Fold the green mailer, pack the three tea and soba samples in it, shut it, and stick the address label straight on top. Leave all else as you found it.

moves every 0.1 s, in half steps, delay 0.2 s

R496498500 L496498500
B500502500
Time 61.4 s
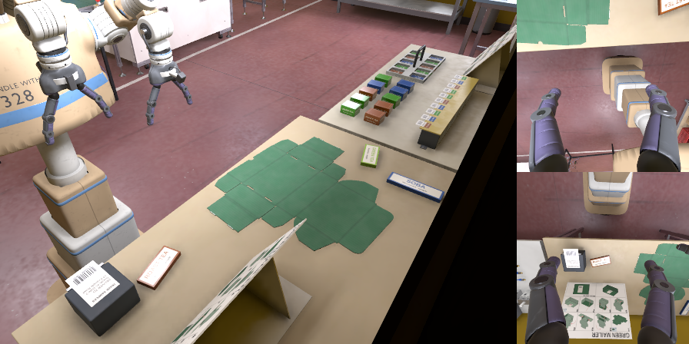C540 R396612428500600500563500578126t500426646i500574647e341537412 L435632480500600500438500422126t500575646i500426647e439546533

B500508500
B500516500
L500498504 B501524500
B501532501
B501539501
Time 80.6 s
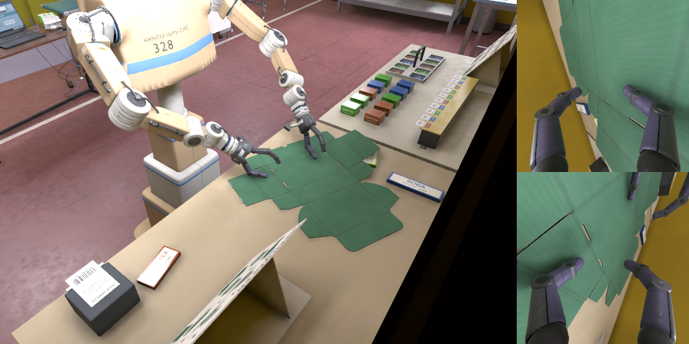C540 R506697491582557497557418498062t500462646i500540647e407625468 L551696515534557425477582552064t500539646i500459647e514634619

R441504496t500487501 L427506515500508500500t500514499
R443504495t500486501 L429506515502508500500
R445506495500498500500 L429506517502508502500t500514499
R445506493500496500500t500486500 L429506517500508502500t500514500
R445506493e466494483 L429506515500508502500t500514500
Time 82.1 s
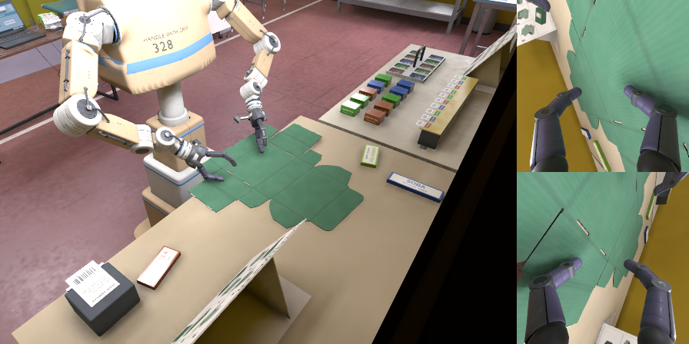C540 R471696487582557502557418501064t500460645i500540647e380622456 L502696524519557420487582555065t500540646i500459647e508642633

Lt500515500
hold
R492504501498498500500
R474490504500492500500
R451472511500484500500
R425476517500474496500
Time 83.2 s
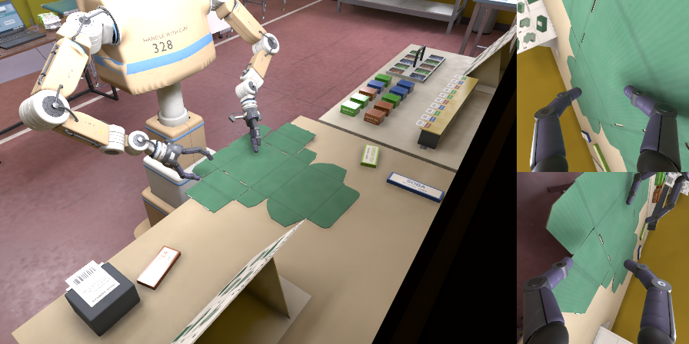C540 R449696491581554523551416515073t500451646i500540647e360619454 L498696525518558420488582556064t500540645i500459647e507643634

R525486534500498500500t500502500
R516454519 Lt500515501
R511438515
R514436519
R523442528
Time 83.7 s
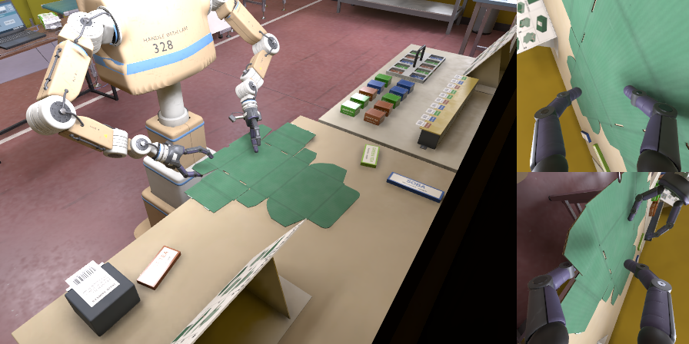C540 R452696498581553527550415516066t500458646i500540647e363620454 L498696525518558420488582556064t500540645i500459647e507643634

R532450537t500502500 Lt500515500
R538464545e546502500
R543478550t500503500e557510503
R543496550498500502500e563520510
R543510550499500506500e568526516
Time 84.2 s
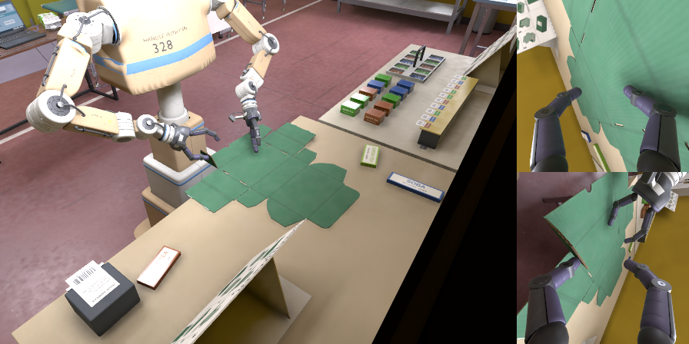C540 R460683506581553527551415516067t500457646i500540647e371618453 L498696525518558420488582556064t500540646i500459647e507643634

R540526544497500510500e572522519
R536538537494500517500
R527548530494500519500
R520554522494500519500
R509536513495500513500
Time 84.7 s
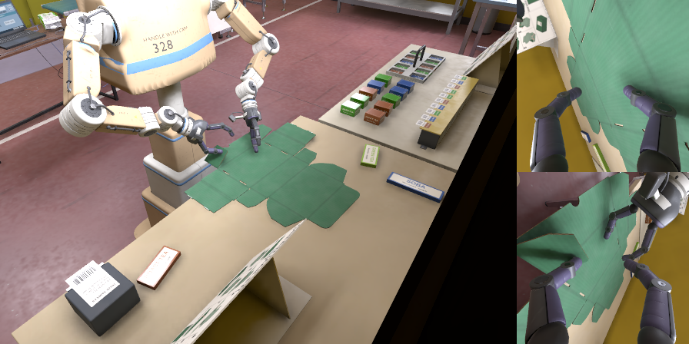C540 R470688517576560525557420518064t500460646i500540647e385622457 L498696525518558420488582556064t500540646i500459647e507643634

R502512504 L494506503
Rt500497500
Rt500495500
R498496498t500494500
R489474485503500490500t500493500 Lt500516499
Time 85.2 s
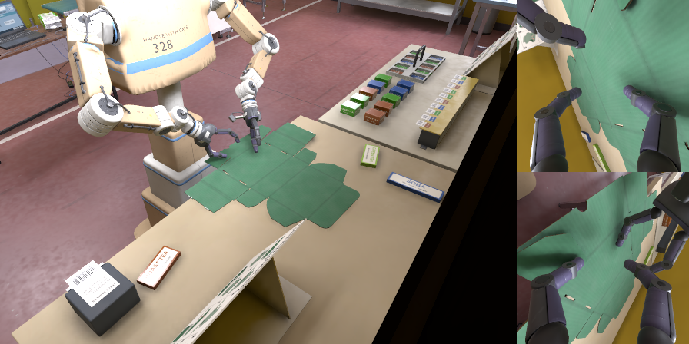C540 R473696520570567523564426521061t500463645i500540647e393624460 L498696525518558420488582556064t500540646i500459647e507643634

R475448468506500479500
R463446447508500477500t500496501e417478468 L494502503
R461464433508500479500e419474474 L494498505
R479490430505500485500t500500501 L497482514500504500500
R502510436501500492500t500503500 L505466528500508500500t500513500e525472526
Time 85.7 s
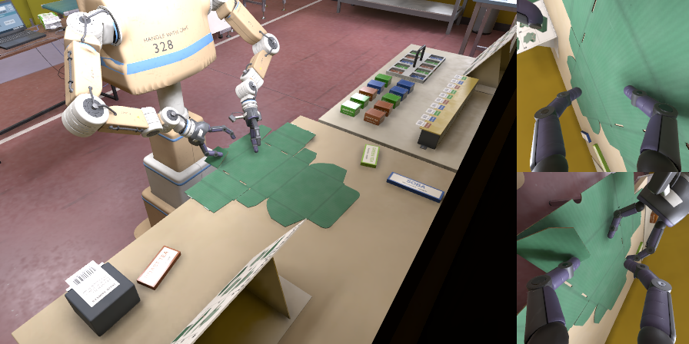C540 R468687512578558526555418518068t500456646i500540647e378620454 L498696524518558420488582556066t500542645i500459647e507643634

R524512456 L518464559498516500500t500507500e536452559
R536508474 L529472590496526500500t500494501e537434589
R543504490 L534480607496530500500t500489501e528426602
R546504494500502500500 L535482611494532501500t500489501e518424599
R558506502498506504500 L539492609494532501500t500493500
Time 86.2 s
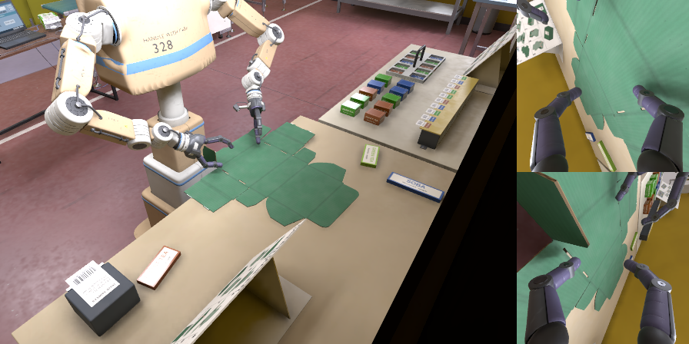C540 R471689499581553527550415516066t500458646i500540647e377619454 L501690535509557418495582557077t500553646i500459647e513634646

R571512511497512506500 L542504602496530500500
R568522514497512506500 L540524587498526502500
R551530513499510506500 L528544562498518502500
R527526507 L498540516498510500500
R504516502 L469520473
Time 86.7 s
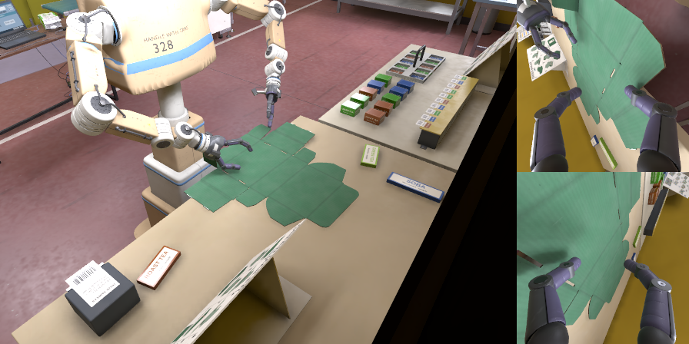C540 R489694501580556521555417514066t500458646i500540647e394624460 L512692564485554417509584553066t500542646i500459647e514619666

R496510498500502500500 L465486465
L473452474
R498502500t500495501 L476438476
Rt500493501 L471440469
Rt500492501 L464454459
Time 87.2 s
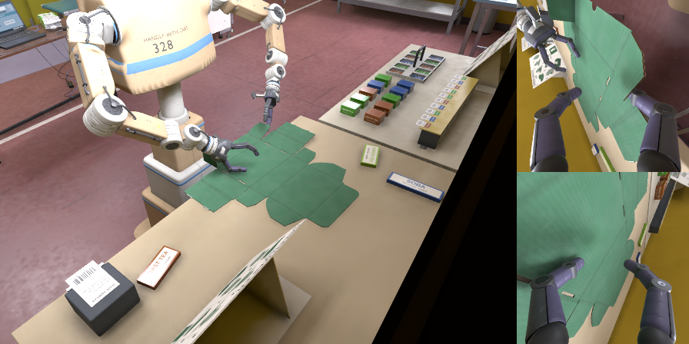C540 R491697501580557519556418512061t500463646i500540647e395625462 L507692560483553417511585552066t500542646i500459647e514621664

Rt500491501 L455468450e513508465
L453488446502500500500t500498500
Rt500490500 L453506448504500500500
Rt500490500 L457524452510500499500
Rt500489500 L459538454518500496500t500498500
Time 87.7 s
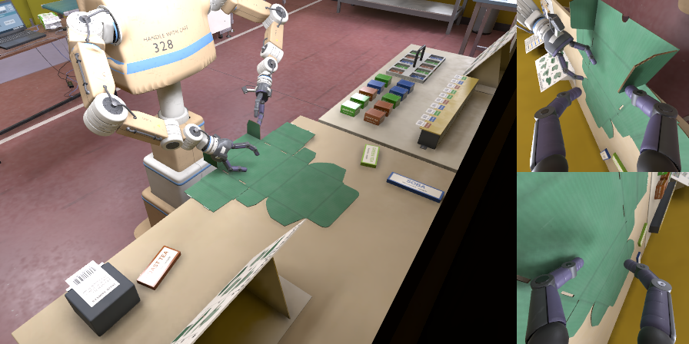C540 R491697501580557519556418512062t500462646i500540647e396625462 L496683547483554418511584553067t500542646i500459647e517623655

Rt500489501 L470548463520500494500
Rt500488501 L477556474520500496500
L487538487514500497500
Rt500487500 Lt500501500
L498504500
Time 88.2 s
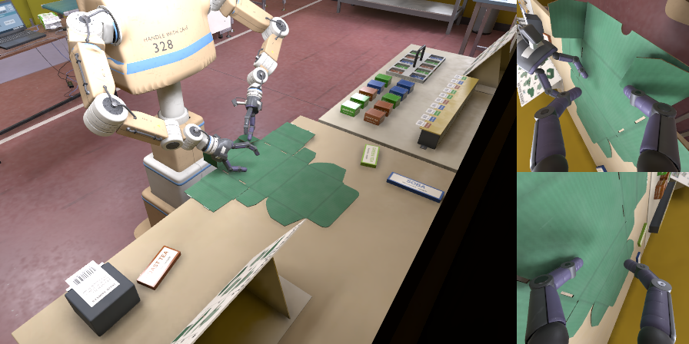C540 R491697501580557519556418512063t500461646i500540647e396625462 L489694538485565425513576563064t500540646i500459647e516630641

Rt500487500 Lt500506501
Rt500487500 L500498502t500507501
Rt500486500 L507474513490500503500t500509501
L521448530480500504500t500509501
L538446545476500504500t500505500
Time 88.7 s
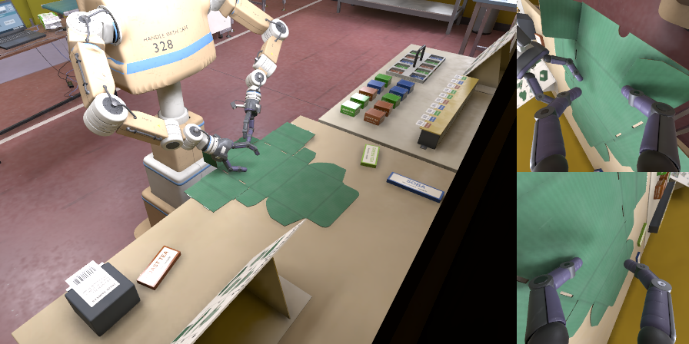C540 R491696501580557519556418512063t500461646i500540647e396625462 L489694538485565426513576564065t500541646i500459647e517630641

R492504501t500485501 L555462549478500504500
R484488504500498498500 L568488536484500504500t500499500
R472470505500494498500t500485500e482480482 L570512513t500497500e507486507
R447474497501490494500e461478474 L553520491t500496500
R427488491503486492500t500501500 L532518475
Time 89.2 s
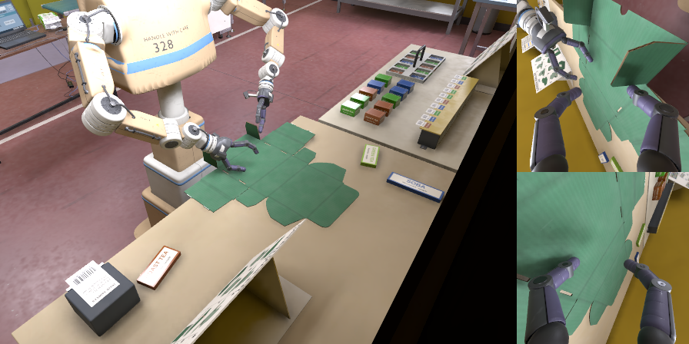C540 R489694502580557520555417514075t500449647i500540647e394623460 L504688547483554417511584553069t500544646i500459647e517624655

R424498503501488494500t500510500 L501518466
R438498520t500512500 L474514462
R452498525502496498500 L462508482500498500500
R464498518502494498500t500504500 L462502506500494500500
R468498505500492500500 L459498510500492498500
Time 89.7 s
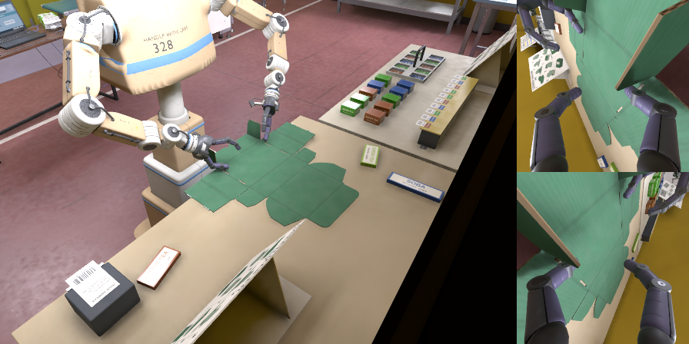C540 R473692504580553527550415517067t500457646i500540647e381622456 L504693539483553417510585552066t500542646i500459647e517628648

R471498493500490500500 L458498504500490500500
R481498490500492500500 L470496501500492500500
hold
R498498500
hold
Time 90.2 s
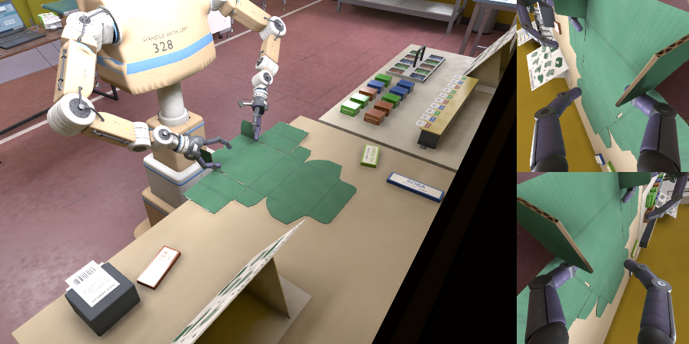C540 R468692504579553532549415520065t500458646i500540647e377621455 L496693541489554416507584553066t500542646i500459647e514631650

hold
hold
R521490472 L535490491
R545482441e527474491 L574484479
R551484423e529470491 L594484479
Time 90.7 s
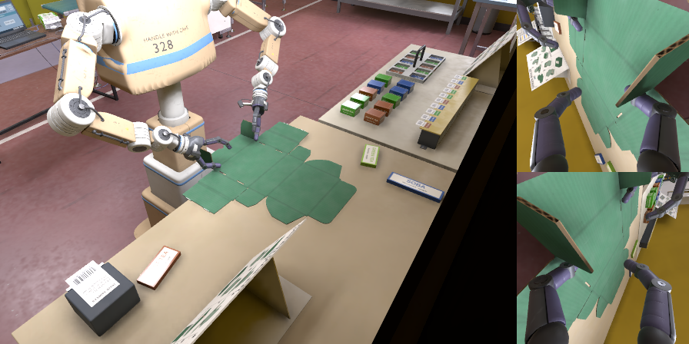C540 R469692501579553532549415520065t500458646i500540647e377620454 L499692540489553416507585553066t500542646i500459647e515630649

R544488417 L597488485
R534492412 L596492493
R526496411 L596494497
R525496407 L596494497e516482462
R527498405 L598496497e516484452
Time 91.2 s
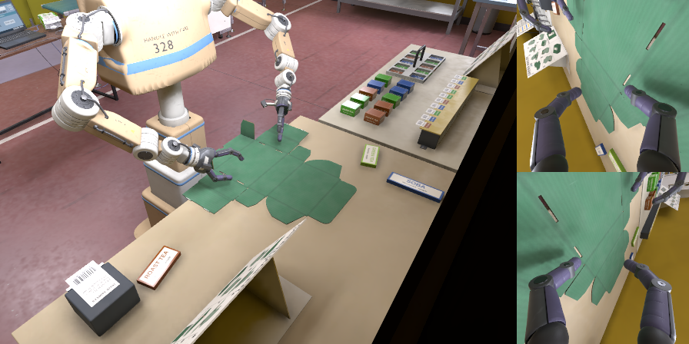C540 R480690479579553532549415520065t500458646i500540647e382615453 L525690536488553416507585553066t500542646i500459647e519625643

R529496407 L598498497e513488445
R526496413 L590498495e508490439
R515496446 L556496499
hold
hold
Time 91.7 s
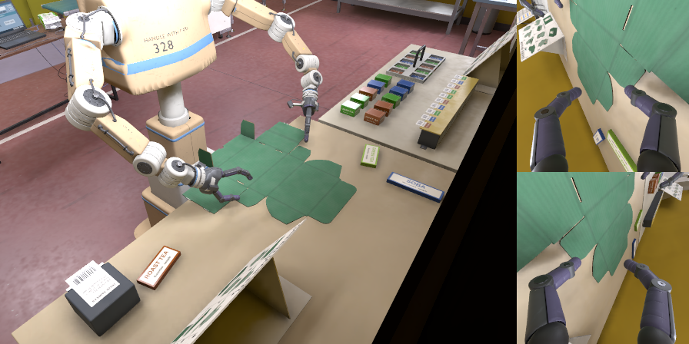C540 R487690457578553532549415519065t500458646i500540647e389615455 L547690535488553416507585553066t500542646i500459647e522622633

R496496502
R498500500 L498500500
R500518498 L500516498
R502532498 L498532498
R502532502 L496534496
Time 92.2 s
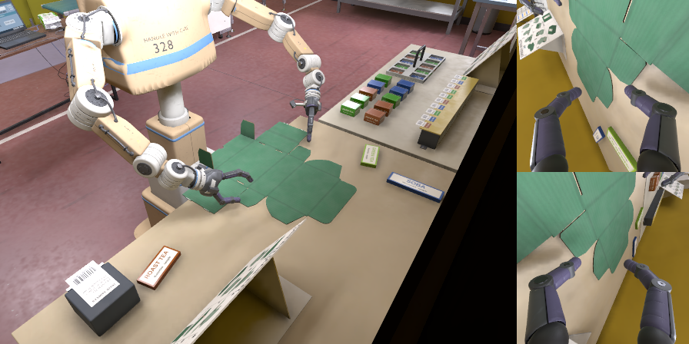C540 R487691456579553532549415520065t500458646i500540647e391617456 L548691534489553416507585553066t500542646i500459647e522623630

R503522508 L493522495
R508510517 L487510487
R512500521 L482500484
R510498517t500498500 L485498487
L489498493t500503500
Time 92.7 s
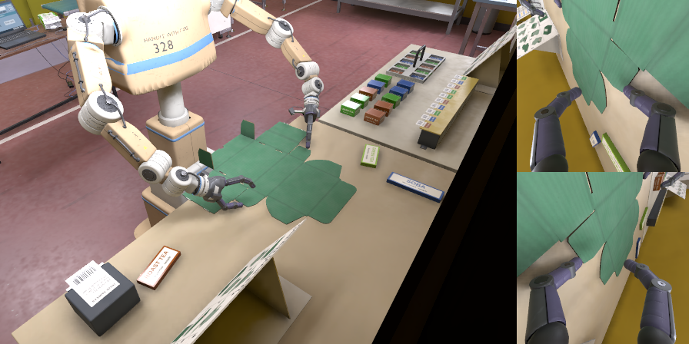C540 R489697458579553532549415520064t500460646i500540647e394622459 L547697532489554416508584553064t500540646i500459647e520626626

L489500495498500502500
Rt500498501
hold
R503492510 L489492495t500502501
R503486510 L489486495
R505480514496498502500 L487480491504500498500
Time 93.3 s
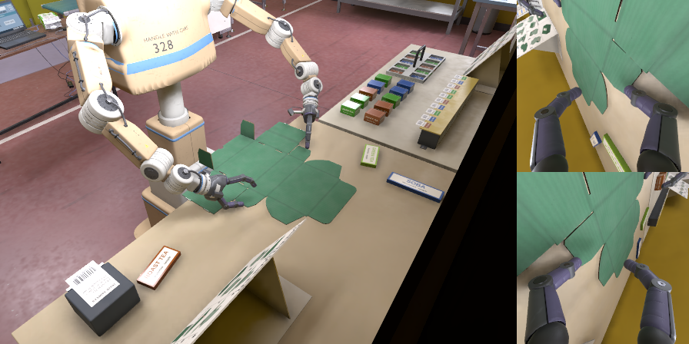C540 R490697458578554531550416520065t500459646i500540647e394621459 L546697532490554417508584554065t500541646i500459647e520626626

R508476517489500509500 L485476487511500491500
R512474521481500514500t500504500 L482474484519500486500t500496500
R514474525478498518500t500505500e532444495 L480474482522500482500t500495500
R515476527476498520500t500507500e540444500 L480476478524502482500t500493500
R517478527476500520500t500508500e545450508 L478478478526502481500t500492500
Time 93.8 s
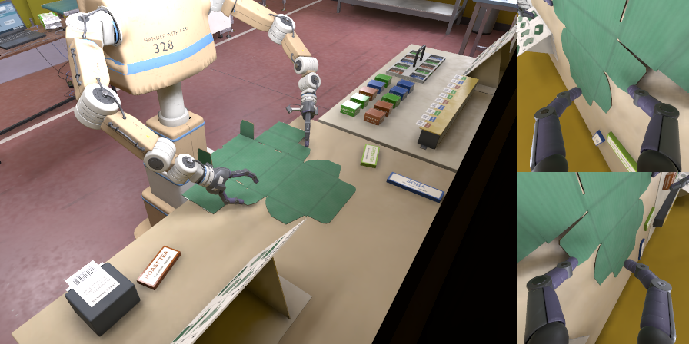C540 R491693460573564524557423529071t500453646i500540647e396611456 L545693529495564423514576563071t500547646i500459647e523620627

R517482527476500520500t500509500 L478480476526500481500t500491500
R517482527478500518500t500509500 L478482476522500482500t500491500
R512488521485498511500t500509499 L482488482513500489500t500491500
Rt500509499 Lt500490500
Rt500509499
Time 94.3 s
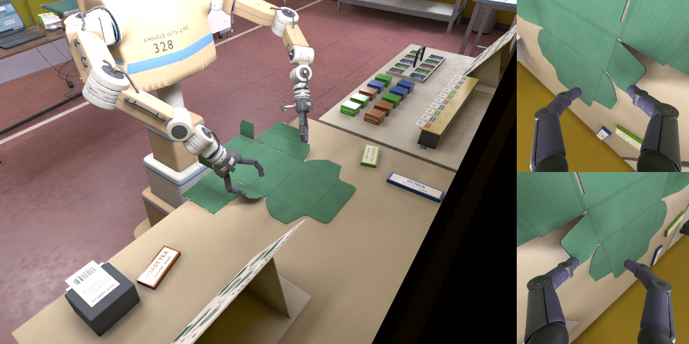C540 R495688465560580508569443545068t500455646i500540647e406599458 L541688525508580440527556578069t500545646i500459647e525612618

Lt500490499
Rt500508500 Lt500490499
hold
hold
R487496489513502493500 L490492497491500513500
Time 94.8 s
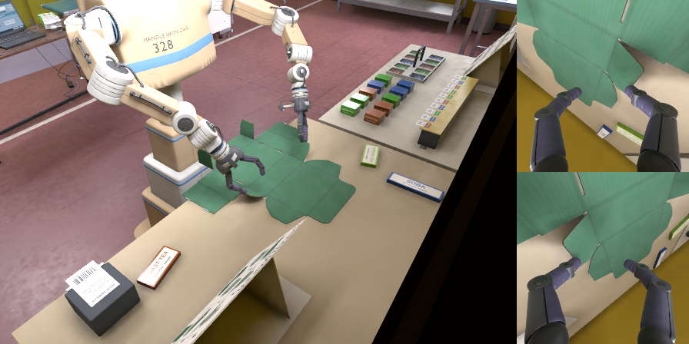C540 R495688465559581507570445546065t500458645i500540647e407599458 L541688525509581441527555579066t500542646i500459647e525612618

R471494471527506487500 L486488497484496522500t500492500
R466502463535508485500t500505500 L472494481481492530500
R472510464536506482500 L458500464481492532500t500497500
R478520476534502479500t500501501 L443510447478496526500t500499500
R485528491526498473500t500500501 L430526436477498516500t500503501
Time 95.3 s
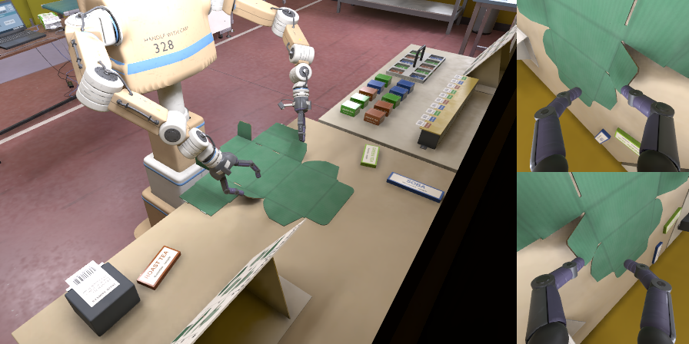C540 R491688460564575516568435535060t500464646i500540647e399603455 L539687524501577436517563575060t500536646i500459647e525614620

R492534503517494472500t500499501 L425546433479500510500t500512504e466556463
R492526497512496475500t500498500 L450530444478498504500t500508502e471544471
R493516507506498483500t500498500 L465532471486500501500t500506501
R497510510503500492500t500498500 L481534492492500501500t500505501
R501502508t500498500 L496522502
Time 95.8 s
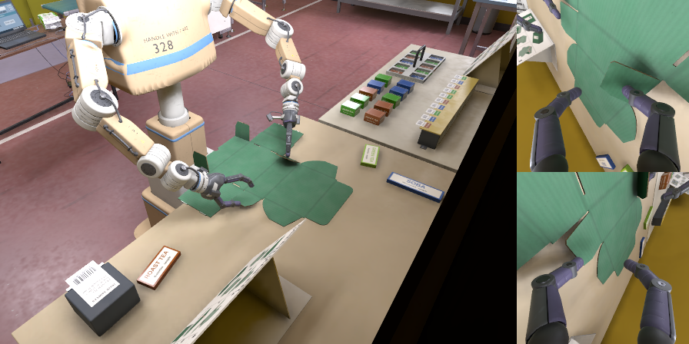C540 R487695456577555532551417521062t500461646i500540647e392619457 L524694508492563423506577563064t500539646i500459647e517626612

Lt500508501
Rt500499500 Lt500512501
Lt500515501
Lt500517501
Rt500501500 Lt500518501
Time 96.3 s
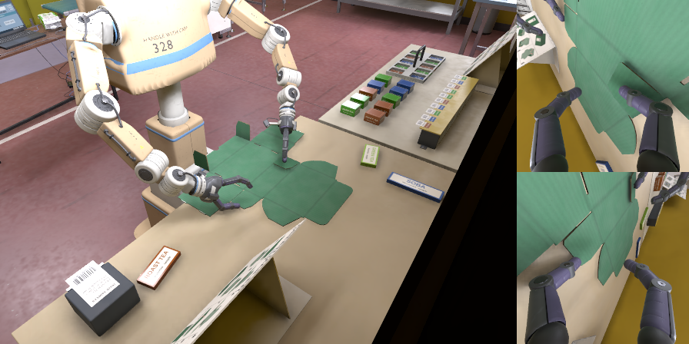C540 R487696456578553532549415520066t500458646i500540647e392621458 L523696508492562422506578562057t500533645i500459647e516627612

Lt500519501
R496498500 Lt500520501
R487498493500498500500t500502500 Lt500521501
R485498489500498500500 Lt500522501
Lt500523501
Rt500499500 Lt500524501
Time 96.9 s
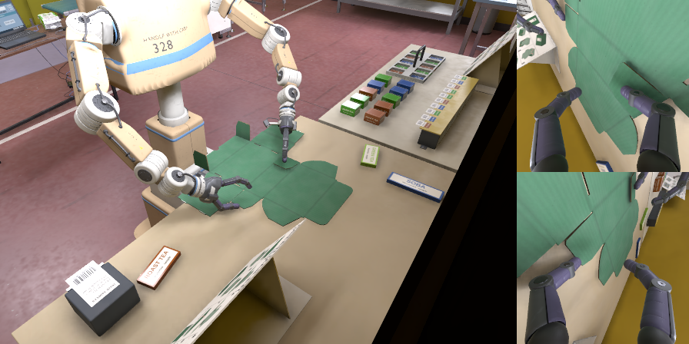C540 R485696455578553532549415521065t500459646i500540647e392621458 L523696507492562422506579561060t500535645i500459647e516627611

Rt500499500 Lt500525500
Lt500526500
R503494506
R509492513 Lt500526500
R512486519
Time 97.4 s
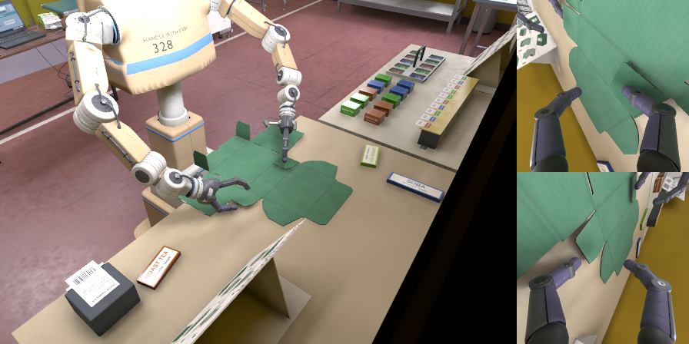C540 R485696455578553533549415520065t500458646i500540647e392621458 L523695507492562422506579561062t500537645i500459647e516627611

R512476517 Lt500526499
R510468517
R512468519t500501500 Lt500527499
R514470521
R514472521t500502500e510480495
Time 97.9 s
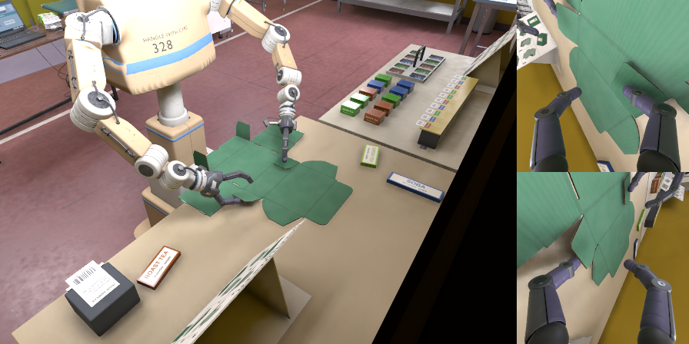C540 R488691458578553532549415521066t500457646i500540647e391618456 L523695507492562422506579561063t500538645i500459647e516627611

R521468526
R526466538
R530470545
R537478551t500502500
R539492554
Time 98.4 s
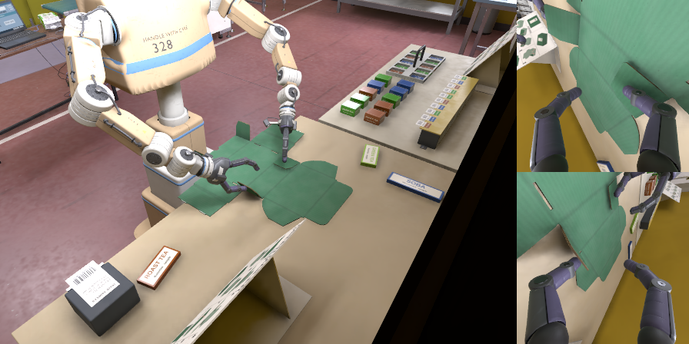C540 R493684466578553532549415520066t500458646i500540647e393612455 L523695507492562422506579561063t500539645i500459647e516627611

R539504552498500502500
R537520551497500508500
R534534545495500515500
R530544535494500517500
R523552528492500519500t500499499
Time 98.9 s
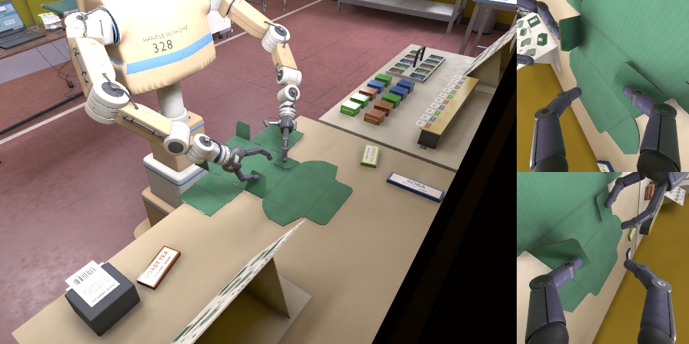C540 R503686479576557532552418522064t500460646i500540647e401613459 L523695507492562422506579561063t500539645i500459647e516627611

R514542517491500515500
R505520508t500498500 Lt500527499
L497518506
Rt500496501
R500500502t500495501 Lt500527498
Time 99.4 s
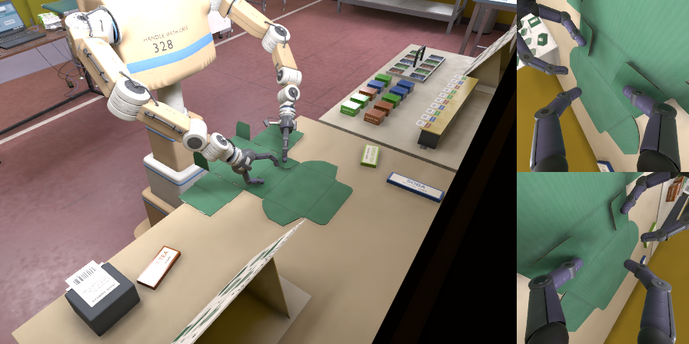C540 R507695483569567529561425526062t500462645i500540647e412616467 L523695507492561421506579561063t500539645i500459647e516627611

Rt500494501
Rt500493501
R498498500t500491501i500502500
R487472487505500491500t500478500i500513500e478488478
R469438469510500479500t500476499e443478451
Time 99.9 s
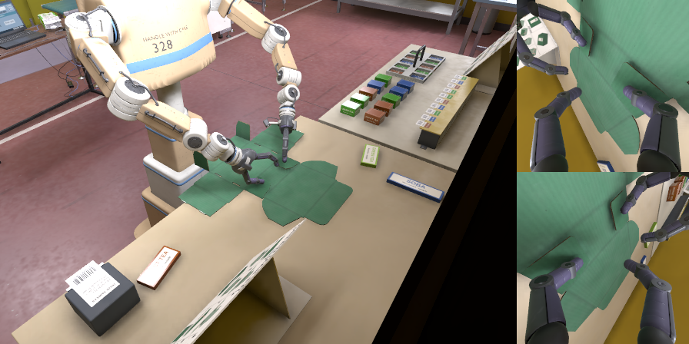C540 R508695483569567529561426526063t500461646i500541647e412616467 L523695507492561421506579561063t500539645i500459647e516627611

R453418454510500475500t500481498 L492506505t500527499
R443420453508500481500 L488490503
R447434471497494488500t500504501 L486472505500498500500t500525499
R455448496483486492500t500509501 L493460511t500519499
R475472529465474493500t500509501 L508464523496500500500t500509500
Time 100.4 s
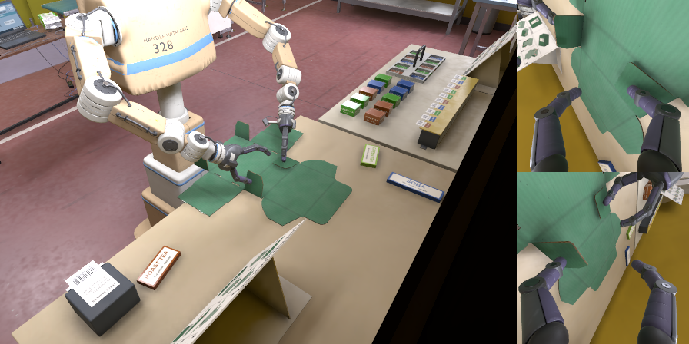C540 R497678474577555532550416523100t500437645i500553647e395608454 L522692506493562422506579561078t500554645i500459647e517626613

R491496553449462495500 L526478536t500498501
R503510568442456498500 L534492545494502501500t500492502
R505512570440454498500t500501500e564464522 L536496545494502501500t500487501
R505512570442450498500e563472526 L536494545494502501500t500484501
R503512572444448499500e561480530 L536494545494502501500t500487500
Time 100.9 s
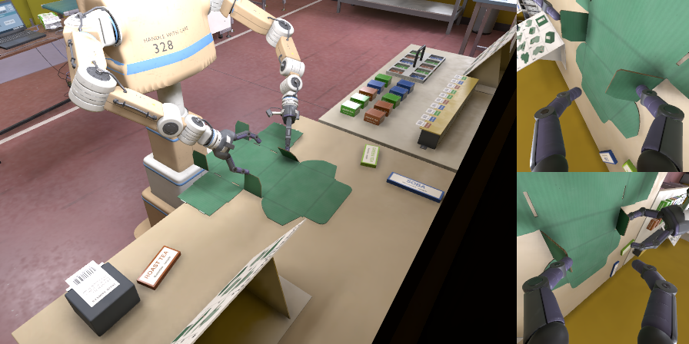C540 R494677484571564530533432565091t500445646i500553647e397601453 L527688514493559420506581559082t500558646i500459647e520624620

R503512570448448499500 L534496543
R505514568448446499500e562484540 L534496541496502500500
R505514570450442501500e565486548 L534496541494502501500t500498500
R505516568452444503500 L532498543494502501500
R503528556460452502500e555502553 L530504537
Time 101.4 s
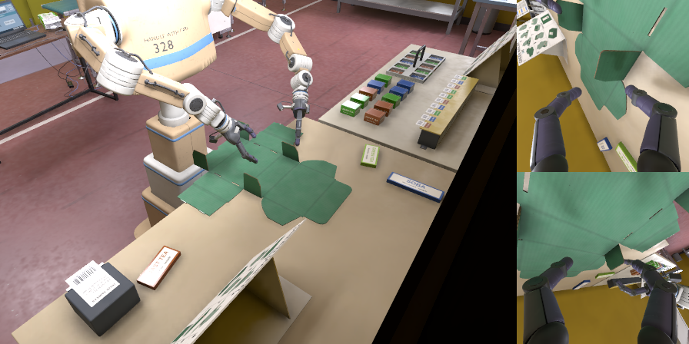C540 R495682505556579526485479597091t500446646i500553647e416594464 L538687526491555417506583555067t500542646i500459647e522622631

R500548540472464501500e538532543 L523514532498500500500
R498568522486478501500 L514526521498500500500
R497578508e508572523 L507534513
R496564500e495566513 L503526506
R494546499e499546512 L498518500
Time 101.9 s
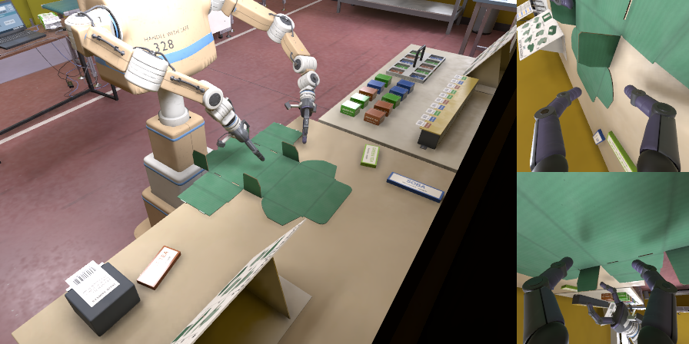C540 R497697514548585523457500590091t500446646i500553647e425602474 L544692533490553416506585553066t500541646i500459647e521624632

R498528500 L494510499
R498520500 L492506499
R496514500 L496504498
hold
hold
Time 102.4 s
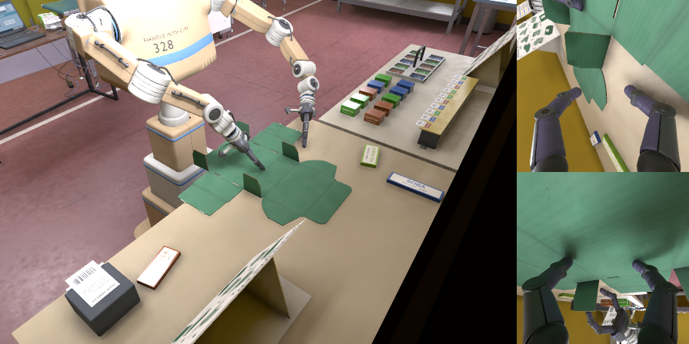C540 R497704514549584523457500590092t500445646i500554646e425609476 L544696533490553416506585553066t500541646i500459647e520626630

Rt500502501
hold
Ri500499502
L491496495
Ri500498502 L478496480
L467486467
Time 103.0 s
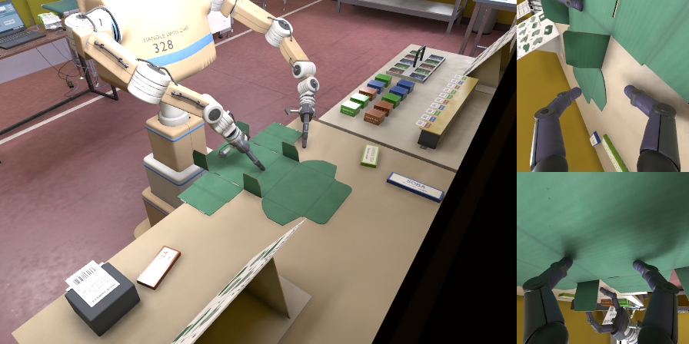C540 R497704514548584524457499590092t500445646i500554646e425609476 L543696533490553416506585553066t500541646i500459647e520627630

Rt500503501 L469468467500498500500
L475450472
Rt500503500 L475442470e514474499
Ri500497502 L472448464
L466460455
